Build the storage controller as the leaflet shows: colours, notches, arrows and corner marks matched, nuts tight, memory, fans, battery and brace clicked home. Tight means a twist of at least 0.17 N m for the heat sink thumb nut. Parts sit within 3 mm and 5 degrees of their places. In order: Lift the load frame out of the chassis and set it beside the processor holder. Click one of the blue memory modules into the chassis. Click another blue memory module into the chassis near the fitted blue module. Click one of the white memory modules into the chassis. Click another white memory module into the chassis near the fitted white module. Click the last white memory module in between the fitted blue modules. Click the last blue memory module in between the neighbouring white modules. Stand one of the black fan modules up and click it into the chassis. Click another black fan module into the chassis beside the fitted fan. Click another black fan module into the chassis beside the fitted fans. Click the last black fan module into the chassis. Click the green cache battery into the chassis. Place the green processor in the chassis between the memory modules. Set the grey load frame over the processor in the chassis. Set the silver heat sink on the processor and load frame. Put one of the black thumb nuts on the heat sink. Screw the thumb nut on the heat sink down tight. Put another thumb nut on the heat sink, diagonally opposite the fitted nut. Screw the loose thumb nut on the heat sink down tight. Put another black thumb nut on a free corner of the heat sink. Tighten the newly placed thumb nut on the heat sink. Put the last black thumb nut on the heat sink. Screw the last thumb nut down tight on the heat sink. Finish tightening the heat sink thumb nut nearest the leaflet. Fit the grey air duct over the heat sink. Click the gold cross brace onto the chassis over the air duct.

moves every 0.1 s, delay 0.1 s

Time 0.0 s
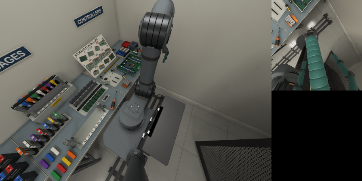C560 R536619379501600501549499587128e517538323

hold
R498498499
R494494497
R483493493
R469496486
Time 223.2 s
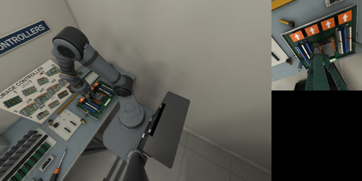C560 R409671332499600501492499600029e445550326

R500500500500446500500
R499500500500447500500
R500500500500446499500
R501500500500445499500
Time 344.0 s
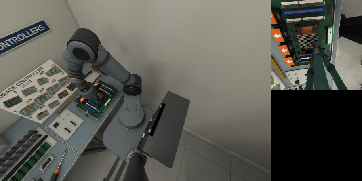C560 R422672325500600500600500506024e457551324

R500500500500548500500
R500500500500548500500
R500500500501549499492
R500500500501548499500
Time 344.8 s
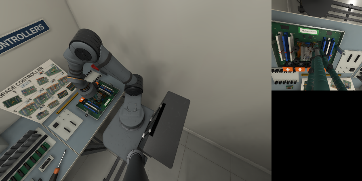C560 R421671325499600500536500407020e458551324

hold
R500500500500496500510
R500500500500477500509
R500500500500457500500
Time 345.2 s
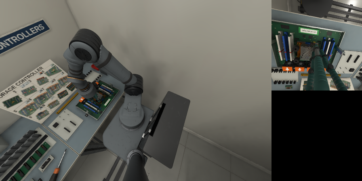C560 R421671325499600500549500413028e458551324

R500500500500448500500
R500500500500446500500
R500500500499446500500
R500500500499446500500
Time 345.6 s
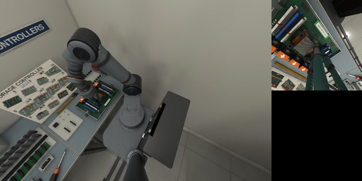C560 R422671325500600500597500475029e457550324

R500500500500446500500
R500500500500445500500
R500500500500446500500
R500500500499446500500
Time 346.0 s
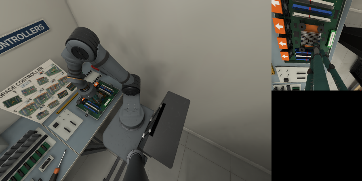C560 R422671325500600500589500546029e456550324

R500500500499446500500
R500500501500446500500
R500500500500447501500
R500500500500446500500
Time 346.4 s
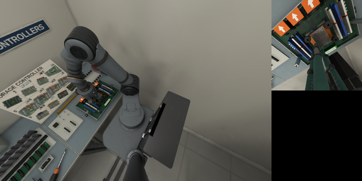C560 R422671325499600500517500599029e456549324

R500500500500446500500
R500500500499446500500
R500500500499447500500
R500500500500446500500
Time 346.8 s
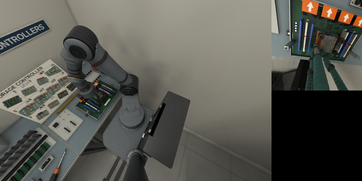C560 R422671325499600499448500585029e455549324

R500500500500446500500
R501500500500446500500e501501500
R501500500500446500500
R500500500500454500483
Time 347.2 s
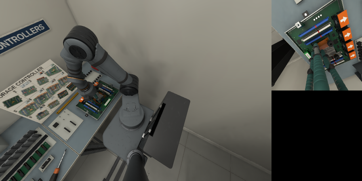C560 R422671325500600500402500519029e455549324

R499500500500492500500
R499500500500533500500
R500500500500551500500
R500500500500555500500e504502501
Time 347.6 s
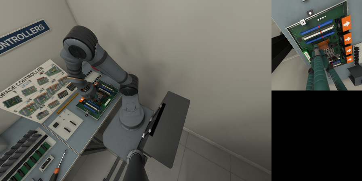C560 R422671325500600500403500525021e455549324

R500500500500555500500
R501500500500554500500
R500499500500555499500
R500499500500555499500
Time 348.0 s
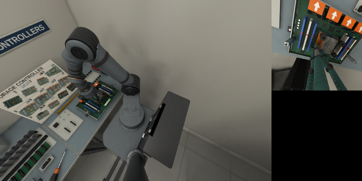C560 R422672325500600500463500593020e456550324

R500499500500555500500
R500499500501555500500
R500499500500554499500
R500499500500554499500e503502501
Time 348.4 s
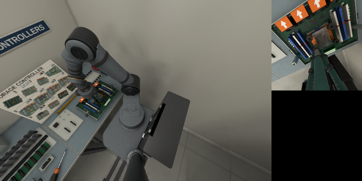C560 R422672325500600500544500590020e456550324

R500499500500554500500
R500499500501554500500
R500499500501554500500
R500499500500555500500
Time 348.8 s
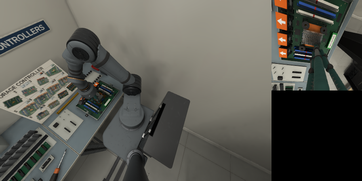C560 R422672325500600500596500528019e457550324

R500499500500554500500
R500499500501554500500e503502500
R500499500501555499500
R500499500500555499500
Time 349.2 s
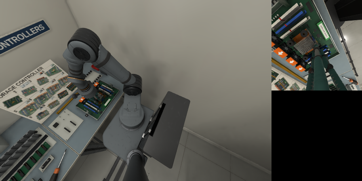C560 R422671325499600500590500457019e457550324

R499499500500554500500
R499499500501550500500
R499499500500531499500
R499499500500510500500
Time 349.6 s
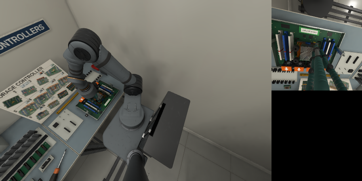C560 R422671325499600500535500406020e457551324

hold
R499499500500500500500
R499499500500496500510
R499499500500477500509
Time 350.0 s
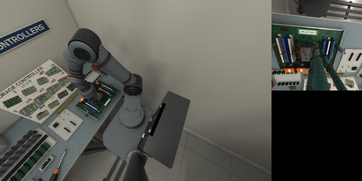C560 R422671325499600500534500406021e457551324

R500499500500456500500
R501500500500447500500
R501500500500445500500e501501501
R500500500500445500500
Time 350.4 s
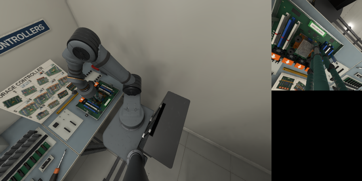C560 R422671325500600500583500444029e457550324

R501500500500446500500
R500501500499446500500
R500501500499446500500
R500500500500446500500
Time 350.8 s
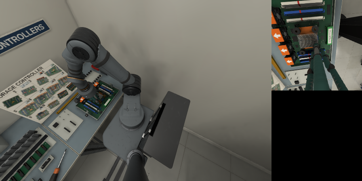C560 R422671325500600500597500524029e457550324

R500499500500446500500
R500500500500446500500
R500500501499445500500
R500500501499445500500
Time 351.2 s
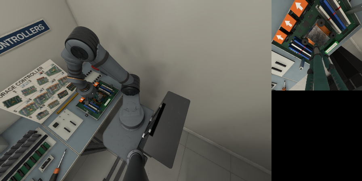C560 R422671325500600500539500592029e456549324

R500500500500445500500
R500500499500445500500
R500500500500445500500
R500500500500446500500
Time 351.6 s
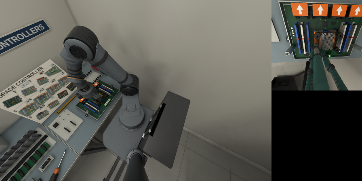C560 R422671325500600500467500594029e455549324

R500500500499446500500
R500500500499445500500
R500500500500446500500
R500500500500446500500
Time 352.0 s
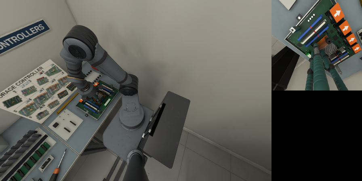C560 R422671325500600499408500539029e455548324

R500500500500453500483
R500500500500491500500e503503501
R500500500500533500500
R501500500500551500500
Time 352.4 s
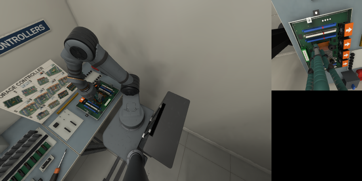C560 R422672325500600500400500505021e455550324

R500500500500554500500
R500500500501555500500
R500500500501555500500
R500500500500554500500
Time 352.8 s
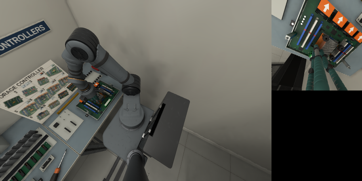C560 R422672325500600500444500583020e455550324

R499500500500555500500
R499500500500555500500
R499500500500554500500
R499500500500555500500
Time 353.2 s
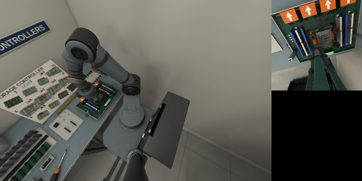C560 R422672325500600500524500597020e455550324

R499500500500554500500e505503501
R500500500500554500500
R500500500500554500500
R500500501500555499500
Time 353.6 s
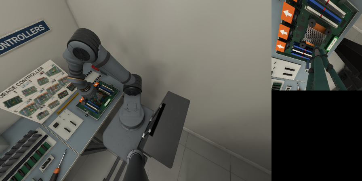C560 R422672325499600500588501548020e457551324

R500500501500555499500
R500500501501554500500
R500500500501554500500
R500499501500554499500
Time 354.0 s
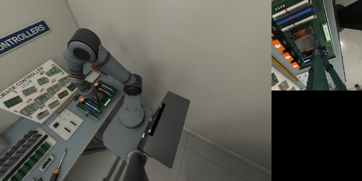C560 R422672325499600500594501467020e457551324

R500499501500554499500
R500499501501554499500e503502499
R500499500501551499500
R500499500500532500500
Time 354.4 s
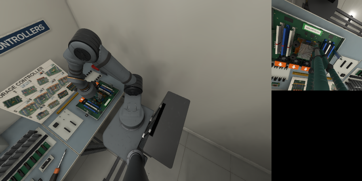C560 R422671325500600500541500409020e458551324

R500499500500510500500
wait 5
R500498500
hold
hold
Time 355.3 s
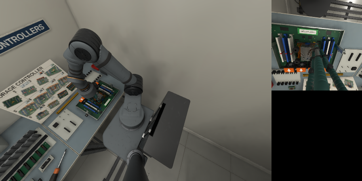C560 R422671325500600499532500405020e458551324

R500498500500477500510
R500498500500454500500
R500498500500447500500
R500500500500446500500
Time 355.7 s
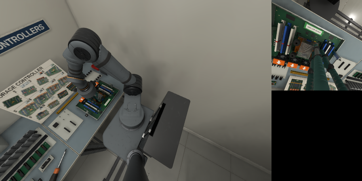C560 R421671325500600500570500428028e458550324

R500501500500445500500
R501500500500446500500
R501500500499446500500
R500500500499446500500
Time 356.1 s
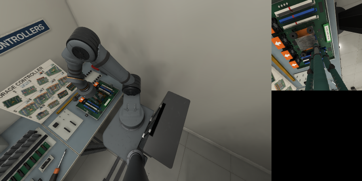C560 R422671325500600500599500513030e457549324

R500500500500445500500
R500500500500446500500
R500500500500446500500
R500500500499445500500
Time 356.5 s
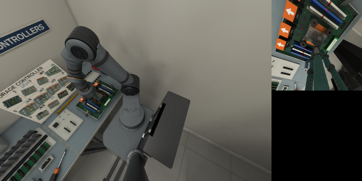C560 R422671325500600500565500576030e456549324

R500500500499445500500
R500500500500447500500
R500500500500447500500
R500500500500446500500
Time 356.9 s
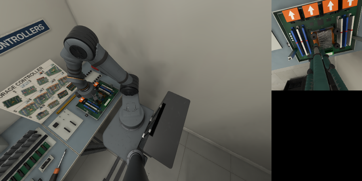C560 R422671325500600500478500597030e455548324

R500500500500446500500
R500500500499446500500
R500500500499446500500
R500500500500445500500
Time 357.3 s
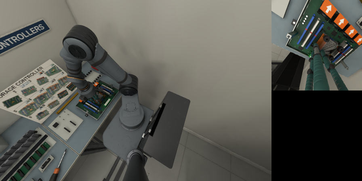C560 R421671325500600499413500550030e455548324

R500500500500445500500e501501500
R500500500500454500482
R501500500500492500500
R500500500500533500500
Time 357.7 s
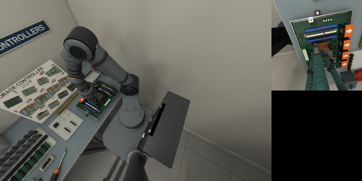C560 R421671325500600500400500493027e455549324

R499500500500551500500
R500500500500554500500
R500500500500555500500
R500500500500555500500e503503501
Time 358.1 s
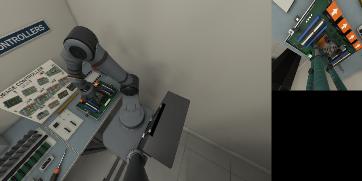C560 R421671325499600500430500571020e455549324

R500500500501554500500
R500500500501554500500
R500500500500555499500
R500500500500555499500
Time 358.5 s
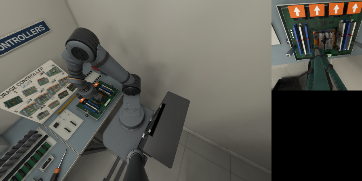C560 R422672325499600500494500600020e456550324

R500500500500555500500
R500500499500554500500
R500500499500554500500
R500500499500554500500e503502500
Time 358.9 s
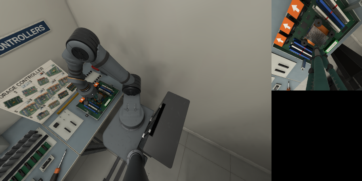C560 R422672325499600500577501563020e456550324

R500500500500554499500
R500500500500554499500
R499500500500554500500
R499500500501554500500e503502500
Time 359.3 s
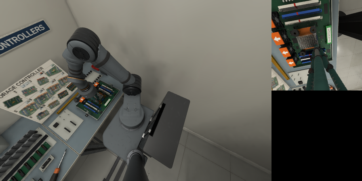C560 R422672325500600499600500496020e457550324

R499500500501555499500
R499500500500555500500
R499500500500554500500
R499500500501550500500
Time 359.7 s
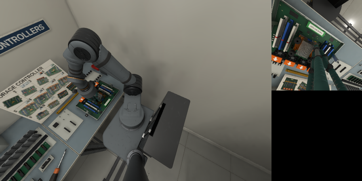C560 R422671325499600499556500417020e458550324

R499500500501531500500
R499499500500511500500
hold
hold
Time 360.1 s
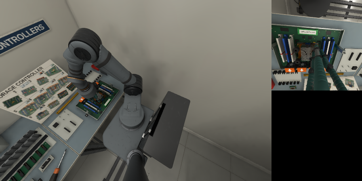C560 R422671325499600500531500405020e458550324

R499499500500477500510
R499499500500453500509
R499500500500445500500
R501501500500444500500
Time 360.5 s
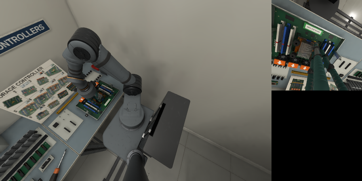C560 R421671325499600500576501435029e457550324

R501500501500445500500
R500500500499445500500
R501500500499446500500
R501500500500445500500e501501500
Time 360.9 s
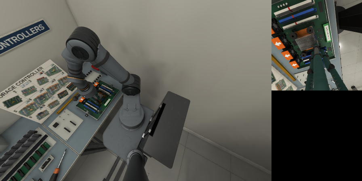C560 R422671325499600499599501514029e457549324

R500500500500446500500
R500500500500445500500
R500500500500446500500
R500500500500446500500
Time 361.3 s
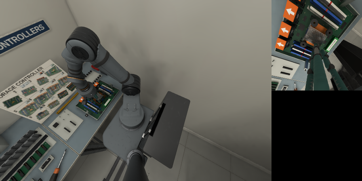C560 R422671325499600500565500576029e456549324

R500500500500445500500
R500500500499445500500
R500500500499445500500
R500500500500446500500
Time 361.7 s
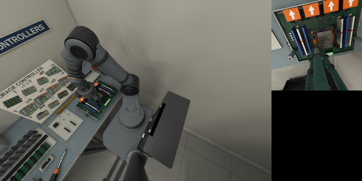C560 R422671325500600499476500597029e456549324

R500500500500446500500
R500500500500445500500
R500500500500445500500
R500500500500446500500
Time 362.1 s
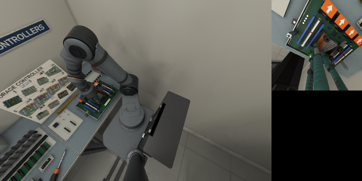C560 R422671325500600500417500556029e455548324

R500500500500446500500
R500500500500452500483
R500500500500491500500e504503501
R500500500500533500500
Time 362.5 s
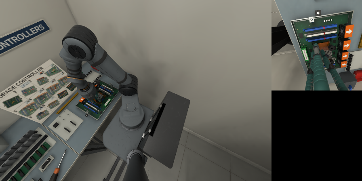C560 R422672325500600500400500496025e456549324

R501500500500552500500
R499500500500554500500
R499500500500555500500
R499500500500555500500
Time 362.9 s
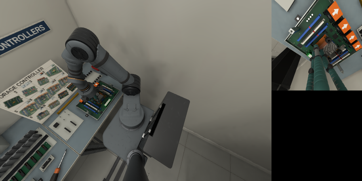C560 R422672325500600500421500562020e456550324

R499500500500554500500
R499500500500554500500
R500500500500554500500
R500500500500555500500
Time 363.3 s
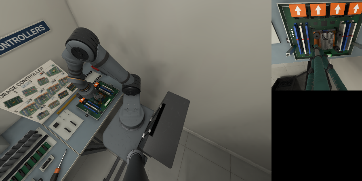C560 R422672325499600500492500600020e456550324

R500500500500555499500
R500500500500554499500
R500500500501555499500e503503500
R500500500501555499500
